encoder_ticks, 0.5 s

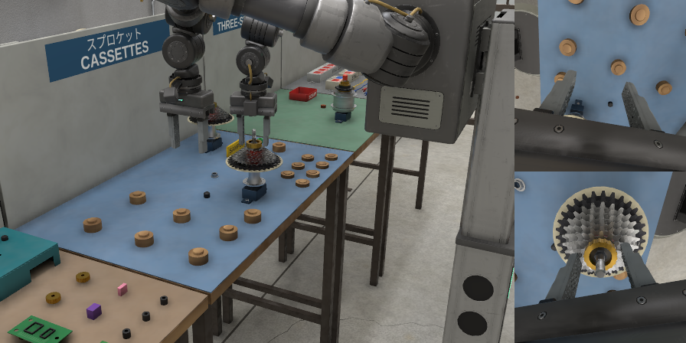R joints 111 -8 -125 98 -50 15 -92, 468 9 156, 0 0 -100, -96 -28 0, 52. L joints 116 32 -124 111 -65 14 76, 499 253 217, 0 0 -100, 100 0 0, 60. Torso joints 825. Base. Camera -190 1253 648, 43 -82 -38, -89 -46 0
3308,1962,622,3163,1481,2223,1002,52,3366,2411,642,3314,1314,2203,2909,60,825,0,0,2048

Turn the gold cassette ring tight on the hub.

3315,1958,609,3166,1498,2227,567,11,3365,2412,642,3313,1314,2203,2908,60,825,0,0,2048
